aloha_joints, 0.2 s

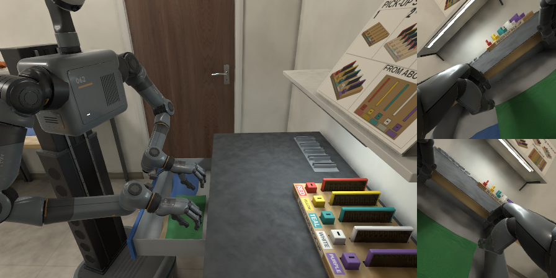R joints -6 37 -47 103 -44 -29 76, 480 -101 771, 40 11 -91, 88 25 41, 26, tips 17 25 123, 25 68 124, 6 68 124, -14 68 121. L joints 13 37 -78 104 -42 -84 108, 425 89 771, 39 12 -91, -87 -26 -41, 26, tips 16 -26 124, 25 -68 125, 6 -68 124, -14 -68 121. Torso joints 690. Base. Camera 753 -622 1379, -31 84 -45, 94 33 -5
[0.220, 0.642, -1.370, 1.823, -0.727, -1.468, 1.893, 0.27, 0.016, -0.026, 0.124, 0.025, -0.068, 0.125, 0.006, -0.068, 0.124, -0.014, -0.068, 0.121, -0.102, 0.641, -0.822, 1.790, -0.760, -0.512, 1.331, 0.27, 0.017, 0.025, 0.123, 0.025, 0.068, 0.124, 0.006, 0.068, 0.124, -0.014, 0.068, 0.121, 0.690, 0.000, 0.000, 0.000]

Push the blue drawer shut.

[0.205, 0.654, -1.363, 1.898, -0.735, -1.512, 1.847, 0.27, 0.016, -0.025, 0.124, 0.025, -0.068, 0.125, 0.006, -0.068, 0.124, -0.015, -0.068, 0.121, -0.119, 0.693, -0.830, 1.890, -0.707, -0.563, 1.292, 0.28, 0.017, 0.025, 0.123, 0.025, 0.069, 0.124, 0.006, 0.068, 0.124, -0.015, 0.068, 0.121, 0.690, 0.000, 0.000, 0.000]
